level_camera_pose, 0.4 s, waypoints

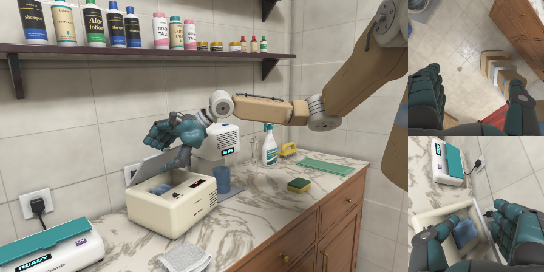R -156 242 789, -78 62 13, -35 -59 73, 80, tips 0 -54 180, 43 51 184, 14 51 184, -14 51 184, -43 51 184. L 90 52 -66, 0 100 0, 9 0 100, 156, tips 0 97 180, 43 -93 183, 14 -93 183, -14 -93 183, -43 -93 183. Camera 1339, -1 23 97, 100 5 0
R461560447422562513465441573080t500500500i500500500m500500500r500500500l500500500 L522513234500600500509500600156t500500500i500500500m500500500r500500500l500500500

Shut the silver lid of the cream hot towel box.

R467569441423562513489466593080m500501500 L522513233
